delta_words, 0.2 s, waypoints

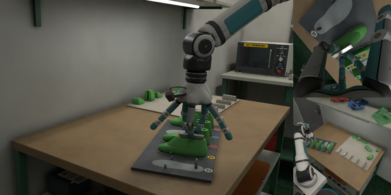R 144 300 846, -1 100 0, 27 0 96, 26, tips 0 -22 147, 109 -35 132, 12 17 146, -12 17 147, -106 -34 134. Base. Camera 385, 1 23 97, 100 -3 0

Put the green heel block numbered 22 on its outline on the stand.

R right 1 up 23 tipnear 1 close 1t500500500i503499497m500500500r500500500l494498496 B500500500
